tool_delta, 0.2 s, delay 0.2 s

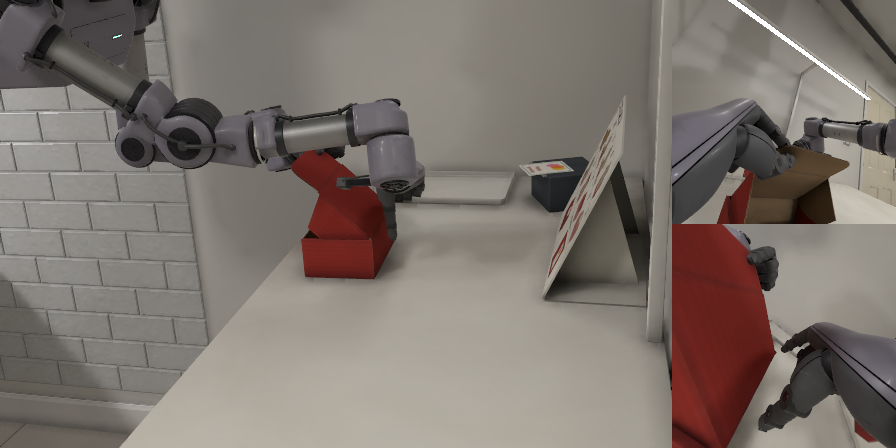R 63 499 1439, 4 92 39, 13 -39 91, 64, tips 14 -7 124, 25 100 126, 5 43 74, -11 40 66, -27 38 59. L -60 406 1525, 12 18 -98, -72 69 4, 0, tips 15 -37 124, 21 -48 125, 5 -45 62, -12 -42 56, -28 -40 51. Base. Camera 588, -3 34 94, 100 8 0

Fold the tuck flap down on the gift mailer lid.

R505501507500501499499t500500500m500500500r500500500l500500500 L500500500t501490497i499510496m500500500r500501501l500500500 B500500500
